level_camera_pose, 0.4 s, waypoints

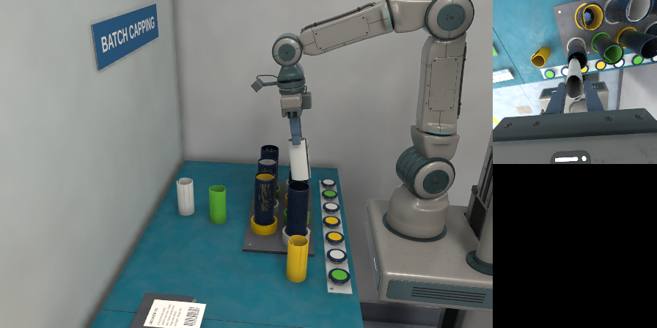R 132 423 1050, 15 99 -4, 20 1 98, 29. Base. Camera 756, 0 43 90, 100 0 0
R533606512515599496520501598029 B500500500

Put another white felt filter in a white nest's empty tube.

R532609515515599497520500598025
